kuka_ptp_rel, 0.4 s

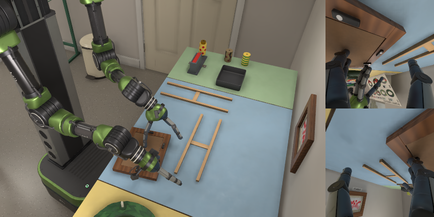R joints -3 11 91 7 -43 -147, 674 -112 815, 35 49 -80, -91 37 -18, 126, tips 0 -75 146, 12 70 148, -12 74 147. L joints -28 1 103 -38 -58 -93, 579 7 809, 48 -36 -80, 74 66 15, 126, tips 0 75 145, 12 -74 146, -12 -74 147. Torso joints 565. Base. Camera 994 -627 1722, -39 60 -69, 84 54 0

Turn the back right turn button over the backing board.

R: PTP_REL {A1 -0.05, A2 -0.05, A3 0.71, A4 -0.15, A5 -0.66, A6 0.19}
R: SET_index({index_x 0.0, index_y 2.3, index_z -0.5})
